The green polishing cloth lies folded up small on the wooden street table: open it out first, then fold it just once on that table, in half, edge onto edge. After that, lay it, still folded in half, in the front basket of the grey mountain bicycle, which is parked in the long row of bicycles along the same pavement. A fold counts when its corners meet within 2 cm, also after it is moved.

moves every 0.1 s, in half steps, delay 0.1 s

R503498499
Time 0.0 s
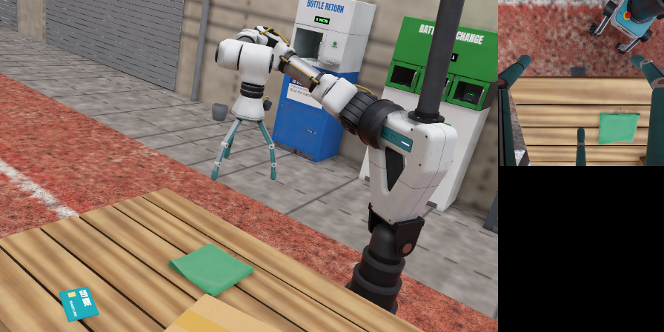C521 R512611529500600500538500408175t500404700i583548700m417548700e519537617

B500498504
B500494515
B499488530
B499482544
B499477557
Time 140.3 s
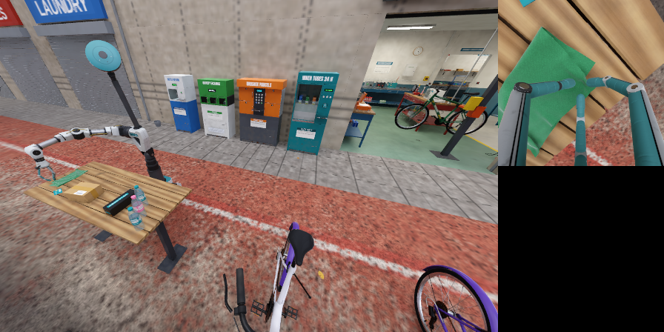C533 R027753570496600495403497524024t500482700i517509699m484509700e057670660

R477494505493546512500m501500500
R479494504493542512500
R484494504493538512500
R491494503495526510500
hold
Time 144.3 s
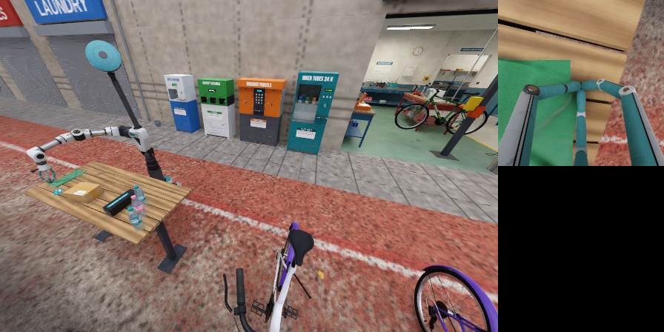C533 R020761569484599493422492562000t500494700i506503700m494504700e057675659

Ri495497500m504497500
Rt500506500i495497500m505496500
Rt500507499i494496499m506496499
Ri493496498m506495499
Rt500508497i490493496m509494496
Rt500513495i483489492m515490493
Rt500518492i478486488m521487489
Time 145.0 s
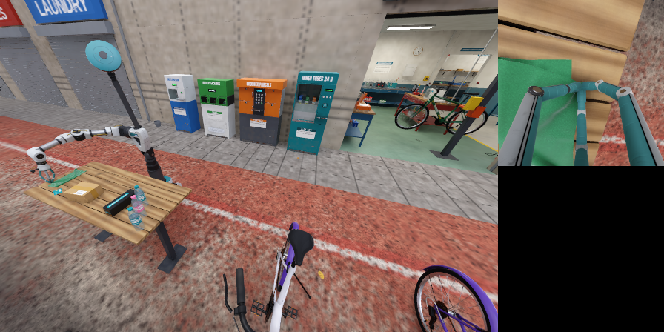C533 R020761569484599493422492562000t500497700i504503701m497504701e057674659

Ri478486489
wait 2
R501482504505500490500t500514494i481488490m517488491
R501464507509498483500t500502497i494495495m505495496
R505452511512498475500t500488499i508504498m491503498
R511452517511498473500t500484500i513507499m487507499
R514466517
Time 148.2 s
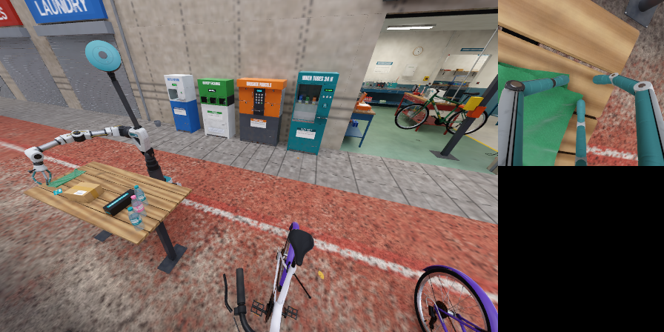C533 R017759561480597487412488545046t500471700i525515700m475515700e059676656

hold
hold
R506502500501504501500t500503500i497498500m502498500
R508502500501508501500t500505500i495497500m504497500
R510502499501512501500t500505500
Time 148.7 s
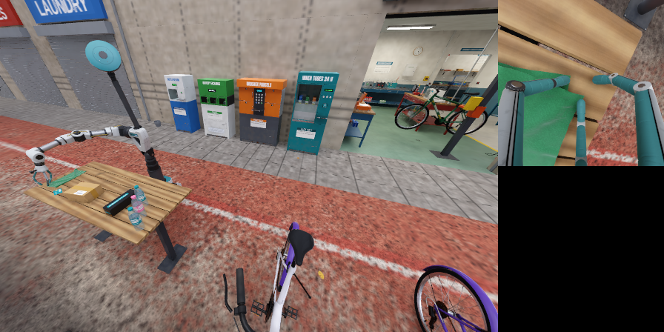C533 R017760561479597486412488546039t500474699i523513700m477513699e060676656

R511502498500514500500t500505500i495497500m504497500
R511502498500516500500t500505500i495497500m504498500
R513502499500516500500t500504500m504498500
R513502499500514500500t500504501i495497500m503498501
R513500499500514500500t500504501i495497500m503497501
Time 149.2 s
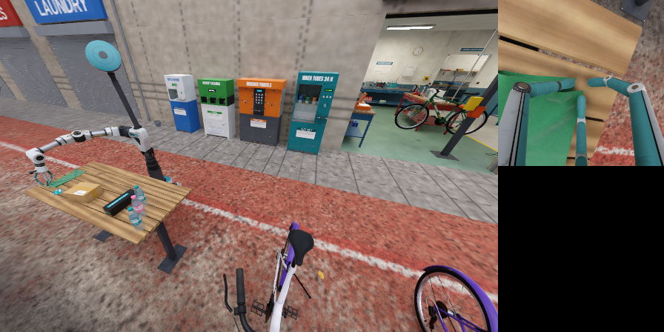C533 R019760560478597488417488555023t500483699i516509700m484510699e061676654

R513502496500514500500t500504501i495497500m503497501
R513502496501516501500t500505500i495497500m504497500
R513502496501516501500t500505500i495497500m504497500
R513502496500516500500t500505500i495497500m504497500
R513502496500514500500t500505500i495497500m504497500
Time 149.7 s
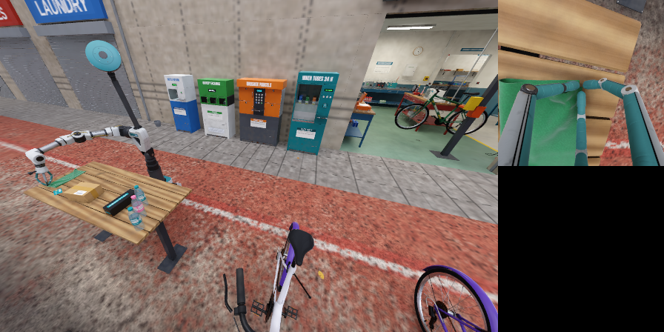C533 R021761559477597491423488563005t500492699i508504700m491506699e064677651

R513500496500514500500t500504500i495497500m503497500
R513500496500514500500t500504500i495497499m503497500
R513500496500514500500t500504500i494496499m503497500
Rt500505500i494496499m504496500
R508502500t500506500m504496500
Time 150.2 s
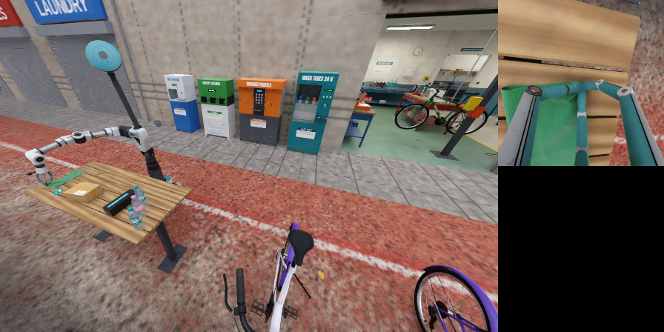C533 R022760558476597493429488570000t500496700i505504701m494506700e066677649

Ri494495498m505495499
Rm506494499
hold
Ri495496497m503495498
R504498504t500510496i488492494m509492495
R505488506t500515494i482488491m516488492
R505476506t500518492i478485489m520486490
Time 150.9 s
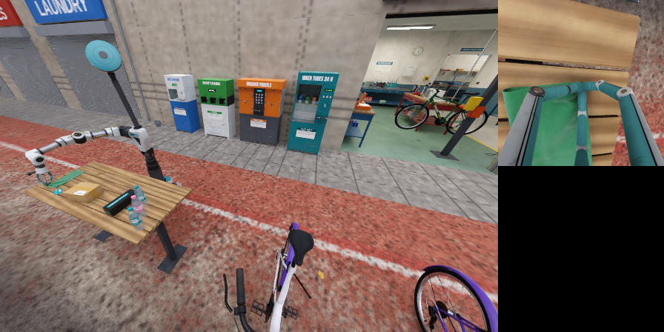C533 R023760558476597493430488570000t500498701i504505701m495505701e066677649

R507462507
R507462507
hold
R504486504
hold
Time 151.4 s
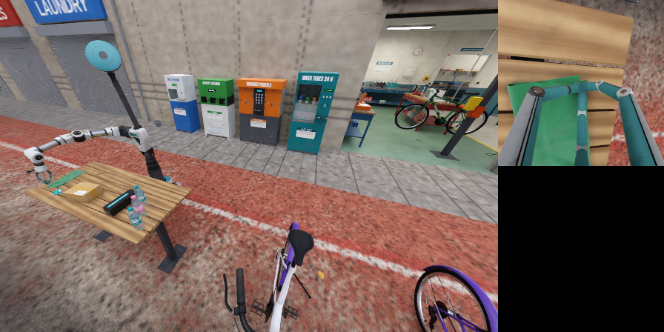C533 R023755559476597493430488570000t500498700i504504701m496505700e065674650

Rt500499499i498497498m502497499
R504496502
Rt500504498i493494496m506494497
Rt500508497i489493496m510493496
R501498501500496500500t500506498i492495497m507495497
R494498500500484500500t500498499i499499498m500499498
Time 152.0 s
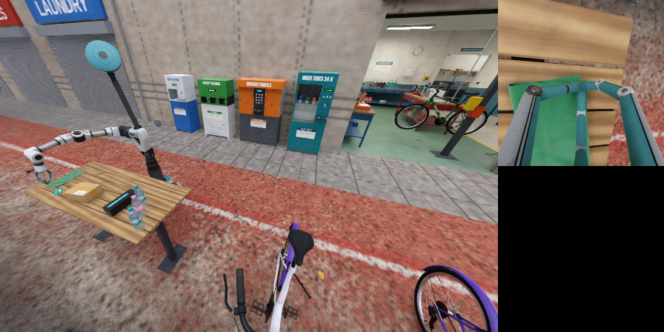C533 R023755558476597493430488570000t500495700i505503701m495503700e066674650

R489502497500472503500t500490500i507504499m492504499
R483506494500464503500t500487499i511506499m489506499
R486510497498462504500t500490500
R492514500497460503500
R497518503497462503500
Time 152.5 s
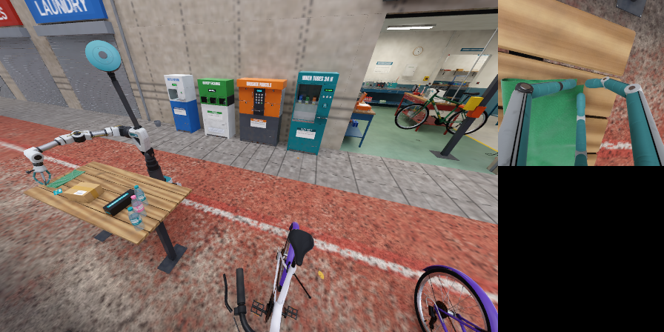C533 R020757557477597488416487553023t500482699i516509700m484509699e064676652

R500518506499468501500
R503516503499478501500
R503512503
R504506502
R503502503500498500500
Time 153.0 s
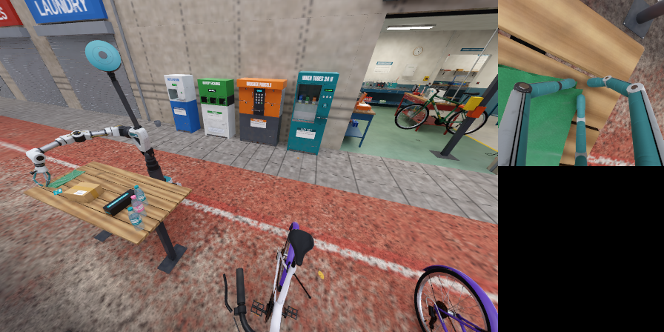C533 R020760557478596483409487540023t500482699i516509700m484509699e061677655

hold
Rm500500501
Rt500498501
hold
Rt500501500i498499500m501499500
R504502502501502501500t500505500i496498500m504497500
R507502502501506501500i496498500
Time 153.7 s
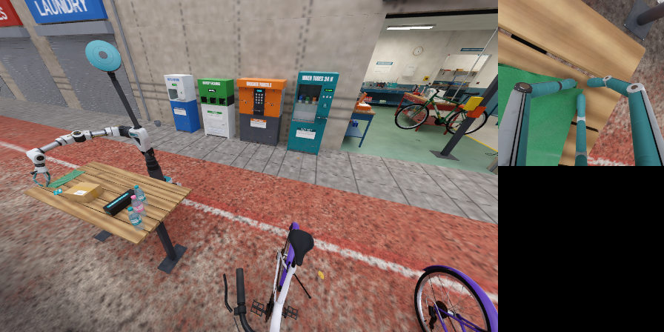C533 R020760557479596483409487539021t500483699i515509700m486509699e061677654

R510502499501508501500t500504500i496498500m504497500
R511500498500510500500t500504500i496497500m503497500
R511500498500510500500i496497500m503497500
R511500498500510500500t500503501i496497500m503498501
R511500498500510500500t500503501i495498500m503498501
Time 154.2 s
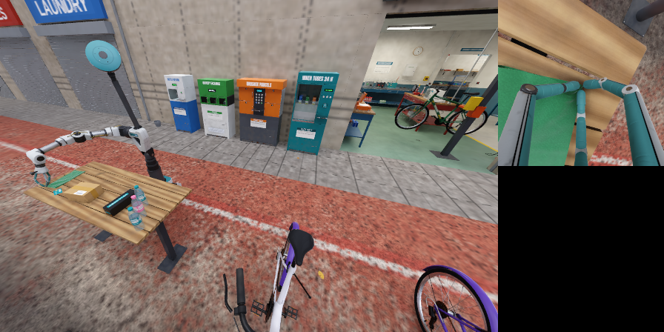C533 R021761556478596484411487544005t500492699i509504700m493505699e062677653

R511500498500510500500t500503501i495498500m503497501
Rt500505500i495498500m504496500
Rt500506500i495497500m505495500
R506502500t500506499i494496499m506494499
Rt500503499i496497498m503495498
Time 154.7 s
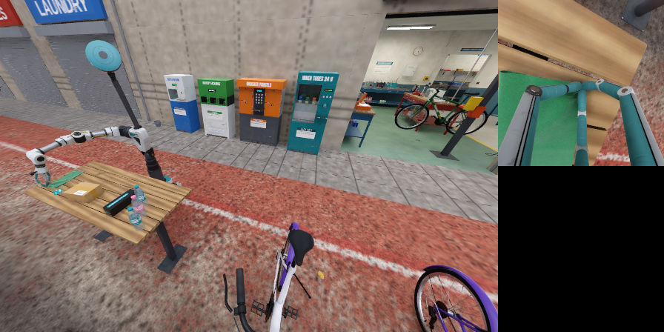C533 R022760555477596485413487548000t500495701i505504701m495506701e063677652

Rt500509496i489493495m511491495
Rt500515494i483489491m517487491
R504494502t500518493i479487490m521485490
R504478504t500517493i479487490
R505460511
R511444523
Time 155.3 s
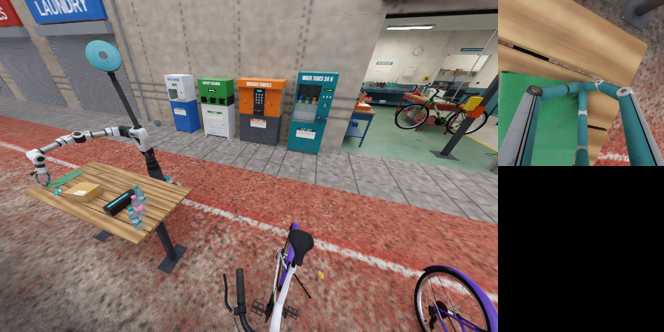C533 R022760555477596486413487548000t500496700i504503700m497506700e063676652

R515446530
R512464524
R508482514
hold
hold
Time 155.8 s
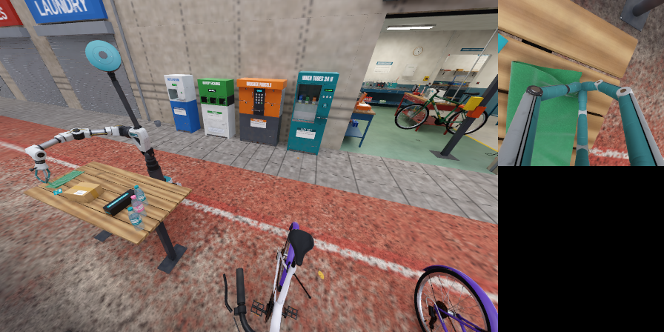C533 R024752559477596485413487548000t500496700i504503700m497505700e060670657

hold
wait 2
R503496500
R501496499
hold
hold
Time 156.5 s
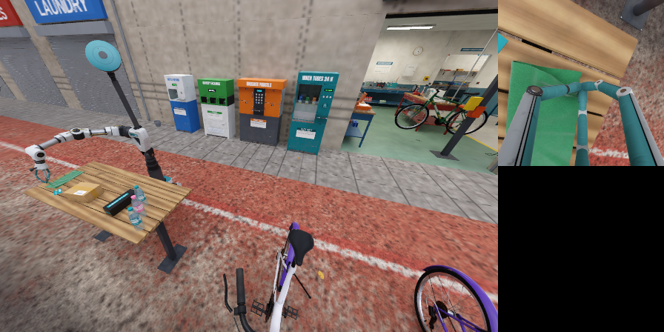C533 R023752559477596486413487548000t500496700i504503700m497505700e060671656

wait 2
R504500493499500501500
R503506486497500500500
R502512479496500498500
R499518479494500497500
R498522483
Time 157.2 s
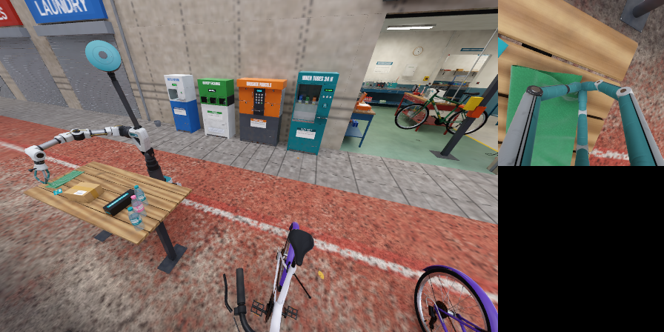C533 R023754556478596484413488548000t500496700i504503700m497505700e062673654

R498524489
R499518496
R500508500497500500500
hold
hold
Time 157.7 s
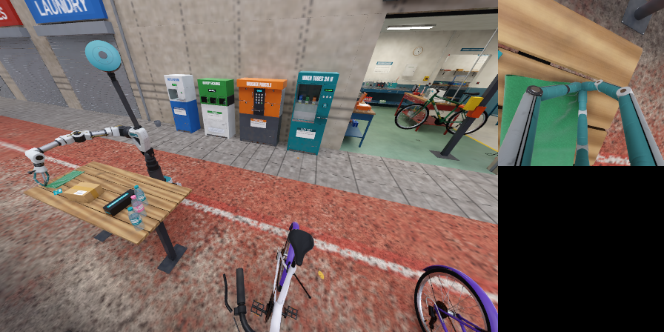C533 R023758554479596483413489548000t500496700i504503700m497505700e062676653

R503496503500500500500
hold
hold
hold
R501502501t500515494i482489491m517487491
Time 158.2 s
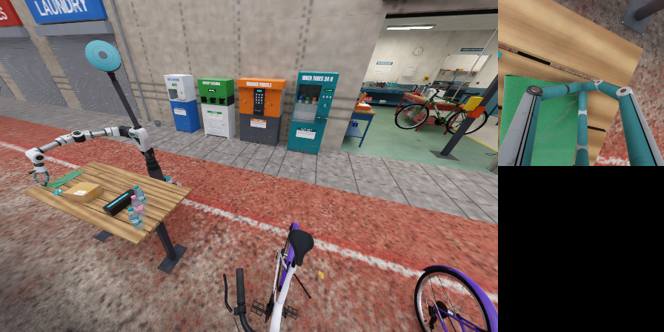C533 R022758554479596482413490548000t500496700i504503700m497505700e063676653

R501504501t500505497i493495495m506493495
R501506501t500494499i504502498m495499498
Rt500490499i508505499m491502499
Rt500490500m491503500
R503496503t500495501i505503501m494503501
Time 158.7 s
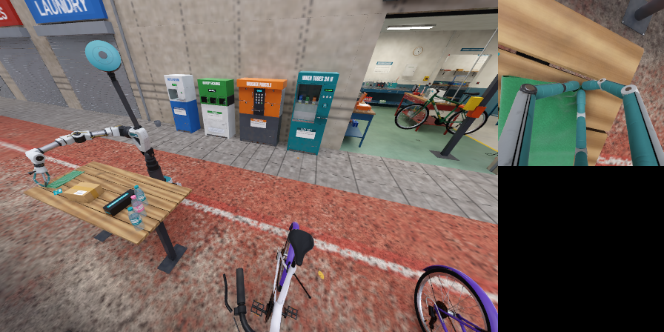C533 R022759553479596482413490548015t500485699i511507699m488507699e063677652

Rm498501501
Rt500501500
hold
R503496503
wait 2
R503480503t500494500i505503500m496502499
R504462504t500490500i509505500m492504499
R505438506500508497500
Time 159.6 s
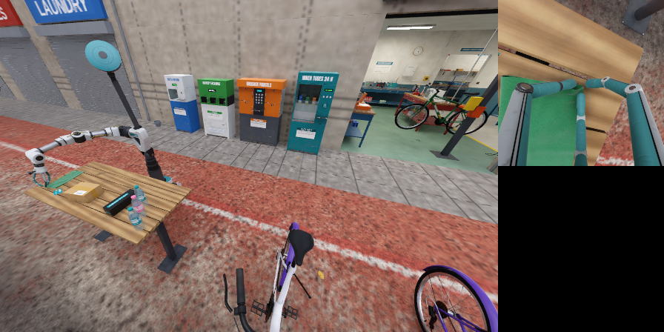C533 R022756553479596482413490548030t500478699i518511699m482510699e063676653

R508426512502516496500
R516424532502530493500
R524428555502540490500
R531440580500546489500
R535452593502548487500
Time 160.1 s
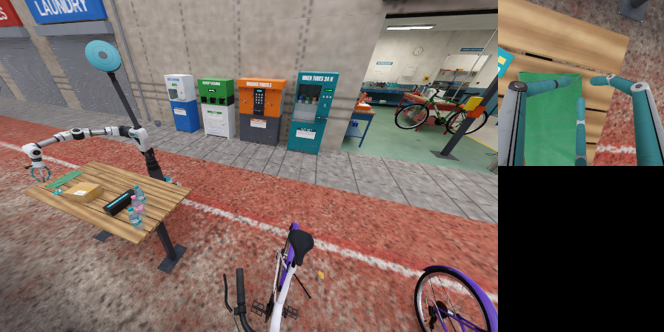C533 R025743562481597487426494567036t500476699i521512699m479512699e060667658

R538466599502550487500
R538474602502550487500
R538480602502550487500
R538482605502550487500e463478578
R536484603503550486500
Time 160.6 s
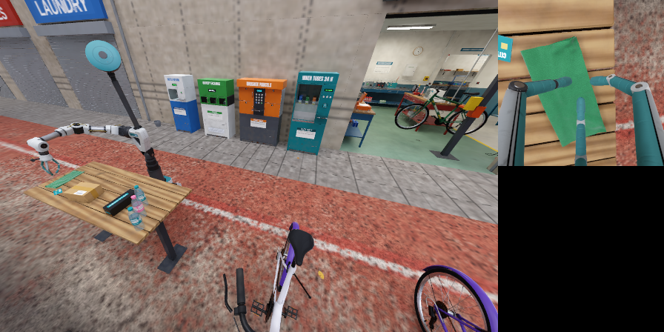C533 R032739580485599493449499586036t500476699i521512699m479512699e051660675

R536486603503550486500
R538490605503550486500e465510579
R536492603503550486500e465522579
R532494599503550486500e469522578
R528492589502552487500e475518573
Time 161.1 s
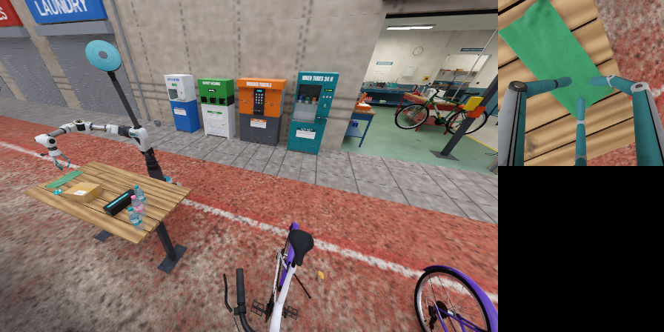C533 R039737601493600498481501598036t500476699i521512699m479512699e044660692

R524494576502550487500
R522496562502548487500
R514496542502534490500
hold
hold
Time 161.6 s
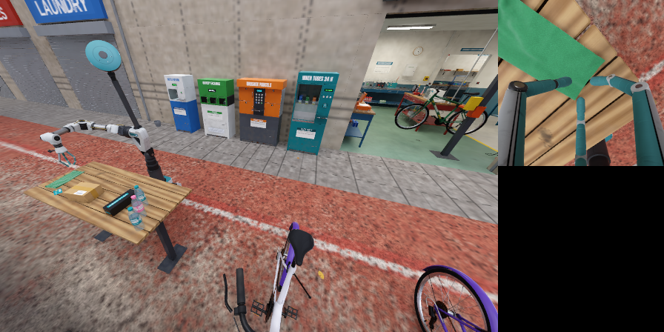C533 R043737612500600499510501600036t500476699i521512699m479512699e041662702

R504498502
hold
hold
hold
R503520500500502500500t500498500i502501500m498501500
R503544500
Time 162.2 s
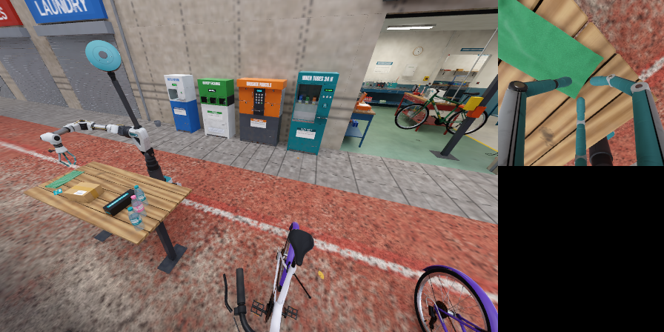C533 R043737613500600500510500599036t500476699i521512699m479512699e041662702

R504576499t500499500
R503590497500502500500
R504594499
R503586500500502500500
R504570502e497520491
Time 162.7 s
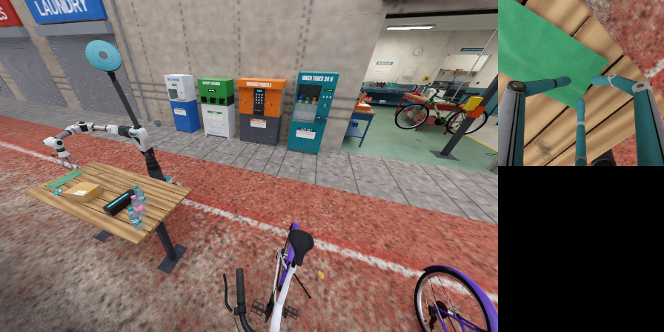C533 R043752612500600500512499599039t500474699i523513699m477513699e040668700

R504552502
R504530502
hold
R501502501
hold
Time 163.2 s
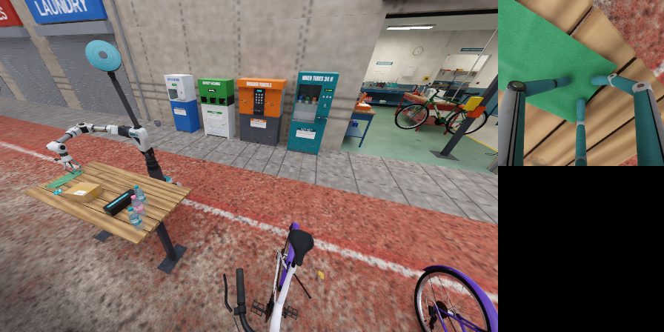C533 R043761612500600500512500599039t500474699i523513699m477513699e040669699

Rm500500501
Ri500500501
Rt500505500i497498500m504498500
Ri496498500m504498500
Rt500505500i496498500m504498500
Rt500505500i497498500m504498500
Ri497498500
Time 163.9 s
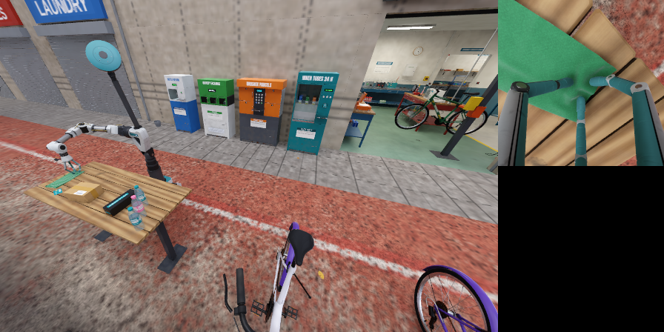C533 R043761612500600500512500599030t500480699i519511699m481511699e040670699

Rt500505500i497498500m503498500
Rt500504501i497498501m503498501
Rt500504500i497498501m503498501
Rt500505500i497498501m503498501
Rt500506500i496497500m504497500
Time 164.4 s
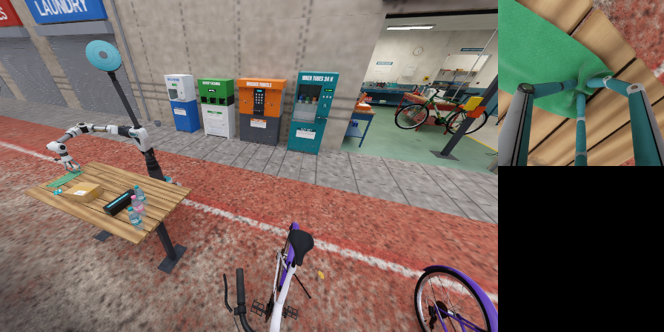C533 R043761612500600500512500599018t500487700i514508699m486508699e040670699

Ri496497500m504497500
Rt500505500i496498500m504498500
Rt500506500i496498500m504498500
Ri496498500m504498500
Rt500507500i495497500m505497500
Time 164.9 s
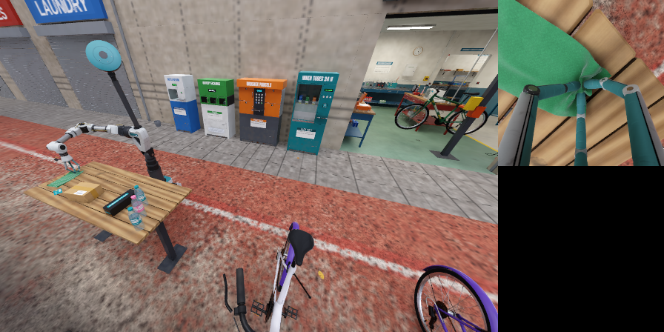C533 R043761612500600500512500599008t500493700i510506700m490506700e040670699

Rt500501499
Ri498498499m502498499
Rt500510496i491494496m509494496
Rt500516495i485491494m515491494
Rt500519493i480489491m520488491
hold
